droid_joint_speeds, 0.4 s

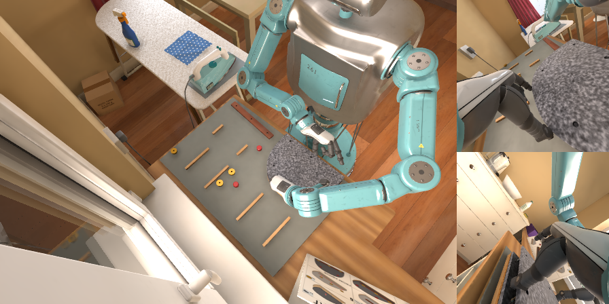R joints 41 10 -71 115 32 -42 -10, 325 186 98, 22 52 -82, -3 85 53, 68, tips 19 -8 123, 15 105 124, 6 44 75. L joints 81 40 -82 80 113 -64 -53, 518 146 74, -15 -4 -99, -9 100 -3, 66, tips 14 10 122, 16 -98 125, 6 -44 75. Torso joints 241. Base. Camera 816 344 1043, -25 -41 -88, -71 69 -12

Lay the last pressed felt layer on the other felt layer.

[0.00, 0.00, 0.00, 0.00, 0.00, 0.00, 0.00, 0.31, 0.000, 0.000, 0.000, 0.000, 0.000, 0.000, 0.000, 0.000, 0.000, 0.00, 0.00, 0.00, 0.00, 0.00, 0.00, 0.00, 0.47, 0.000, 0.000, 0.000, 0.001, 0.007, 0.002, 0.000, 0.000, 0.000, 0.000, 0.000, 0.000, 0.000]
